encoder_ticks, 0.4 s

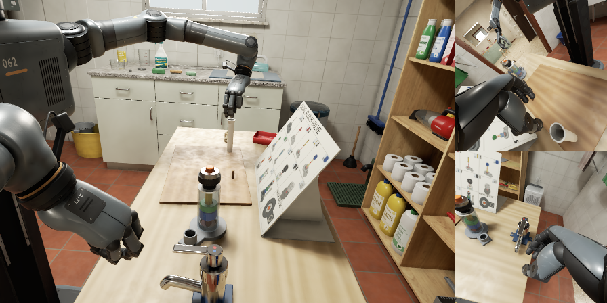R joints 60 121 -81 129 -75 33 -148, 409 -280 190, -16 36 -92, 97 -12 -21, 22, tips 17 28 124, 25 66 125, 6 66 125, -13 40 67. L joints 84 77 -94 63 145 -90 -108, 549 427 199, 1 -1 -100, 25 97 -1, 46, tips 17 -16 123, 26 -78 125, 6 -78 124, -13 -40 66. Torso joints 668. Base. Camera 601 -622 520, -5 91 -42, 100 8 5
2733,3425,1126,3512,1194,2423,361,22,17,28,124,25,66,125,6,66,125,-13,40,67,3002,2929,980,2769,3699,1025,824,46,17,-16,123,26,-78,125,6,-78,124,-13,-40,66,668,0,0,2048

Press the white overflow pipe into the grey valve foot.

2733,3426,1126,3512,1196,2422,359,22,17,28,124,26,67,125,6,66,125,-13,40,67,2949,2896,1005,2631,3694,996,790,46,17,-15,123,27,-78,125,6,-78,124,-13,-40,66,668,0,0,2048
